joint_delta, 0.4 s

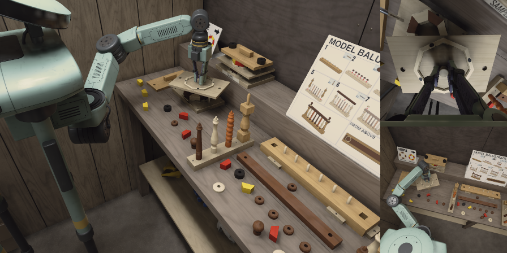R joints -62 107 74 89 72 105 -61, 726 125 154, 0 -1 -100, 48 -88 1, 18. Torso joints 619. Base. Camera 113 -821 763, 41 68 -61, 86 -51 0

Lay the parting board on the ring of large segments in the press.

R473497517426529505859482 B500500500
